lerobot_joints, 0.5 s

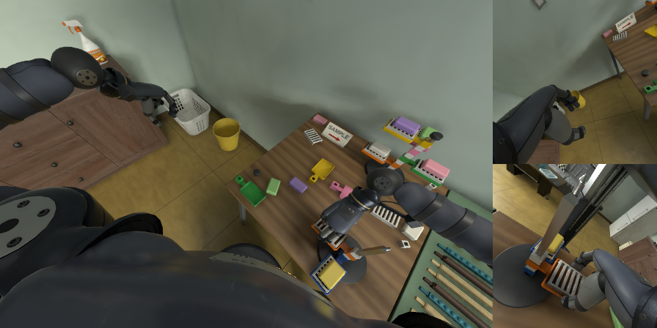R joints 50 58 -76 115 100 -83 -94, 307 -210 895, -1 -2 -100, -82 57 -1, 62, tips 16 8 125, 24 85 125, 6 85 125, -10 43 56, -22 42 51. L joints 76 98 -72 123 86 -56 12, 429 400 1099, 0 0 -100, -97 26 0, 39, tips 15 -20 124, 24 -74 126, 6 -73 125, -10 -40 66, -21 -39 59. Torso joints 770. Base. Head 18 57. Camera 116 22 1468, 51 17 -84, 31 -95 0
{"right_j1.pos": 49.9, "right_j2.pos": 58.2, "right_j3.pos": -75.6, "right_j4.pos": 114.7, "right_j5.pos": 99.7, "right_j6.pos": -82.7, "right_j7.pos": -94.3, "right_grip.pos": 65, "right_thumb_x.pos": 15.7, "right_thumb_y.pos": 7.9, "right_thumb_z.pos": 124.5, "right_index_x.pos": 23.9, "right_index_y.pos": 85.2, "right_index_z.pos": 125.5, "right_middle_x.pos": 6.3, "right_middle_y.pos": 85.3, "right_middle_z.pos": 125.1, "right_ring_x.pos": -9.8, "right_ring_y.pos": 43.2, "right_ring_z.pos": 55.7, "right_little_x.pos": -22.1, "right_little_y.pos": 41.7, "right_little_z.pos": 51.0, "left_j1.pos": 75.7, "left_j2.pos": 98.3, "left_j3.pos": -72.3, "left_j4.pos": 123.0, "left_j5.pos": 86.5, "left_j6.pos": -55.7, "left_j7.pos": 12.2, "left_grip.pos": 40, "left_thumb_x.pos": 14.6, "left_thumb_y.pos": -20.0, "left_thumb_z.pos": 124.2, "left_index_x.pos": 23.7, "left_index_y.pos": -73.8, "left_index_z.pos": 125.9, "left_middle_x.pos": 6.4, "left_middle_y.pos": -73.4, "left_middle_z.pos": 125.2, "left_ring_x.pos": -9.8, "left_ring_y.pos": -40.3, "left_ring_z.pos": 65.7, "left_little_x.pos": -21.1, "left_little_y.pos": -38.9, "left_little_z.pos": 59.3, "t1.pos": 770.3, "forward.pos": 0.0, "left.pos": 0.0, "turn_left.pos": 0.0, "pan.pos": 18.0, "tilt.pos": 57.4}

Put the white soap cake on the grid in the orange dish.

{"right_j1.pos": 51.8, "right_j2.pos": 62.5, "right_j3.pos": -72.2, "right_j4.pos": 116.5, "right_j5.pos": 104.9, "right_j6.pos": -84.3, "right_j7.pos": -92.2, "right_grip.pos": 59, "right_thumb_x.pos": 15.2, "right_thumb_y.pos": 10.3, "right_thumb_z.pos": 124.5, "right_index_x.pos": 23.5, "right_index_y.pos": 84.7, "right_index_z.pos": 125.5, "right_middle_x.pos": 6.3, "right_middle_y.pos": 84.5, "right_middle_z.pos": 125.6, "right_ring_x.pos": -9.7, "right_ring_y.pos": 40.5, "right_ring_z.pos": 66.1, "right_little_x.pos": -20.9, "right_little_y.pos": 39.2, "right_little_z.pos": 59.5, "left_j1.pos": 75.7, "left_j2.pos": 98.3, "left_j3.pos": -72.2, "left_j4.pos": 123.1, "left_j5.pos": 86.4, "left_j6.pos": -55.8, "left_j7.pos": 12.3, "left_grip.pos": 40, "left_thumb_x.pos": 14.7, "left_thumb_y.pos": -19.9, "left_thumb_z.pos": 124.2, "left_index_x.pos": 23.7, "left_index_y.pos": -73.2, "left_index_z.pos": 125.9, "left_middle_x.pos": 6.3, "left_middle_y.pos": -73.4, "left_middle_z.pos": 125.1, "left_ring_x.pos": -9.9, "left_ring_y.pos": -40.4, "left_ring_z.pos": 65.8, "left_little_x.pos": -21.6, "left_little_y.pos": -38.9, "left_little_z.pos": 59.3, "t1.pos": 770.3, "forward.pos": 0.0, "left.pos": 0.0, "turn_left.pos": 0.0, "pan.pos": 18.0, "tilt.pos": 57.3}
